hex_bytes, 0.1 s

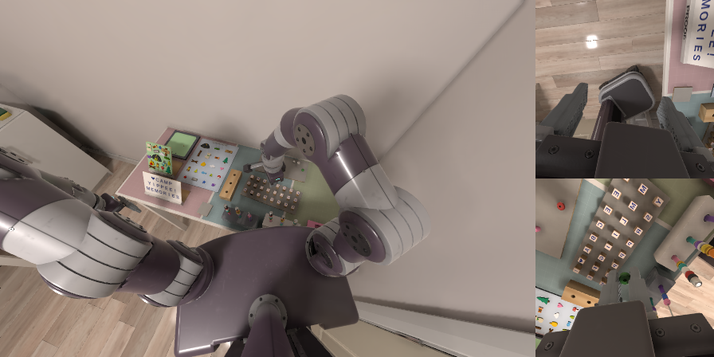R 18 663 360, 1 100 2, 37 2 -93, 15. L -487 618 184, -1 100 0, 56 0 83, 94. Base. Camera 853, 0 87 49, 100 0 0

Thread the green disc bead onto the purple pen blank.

6EC8987FE800800800FFF800800800800800800000800800800
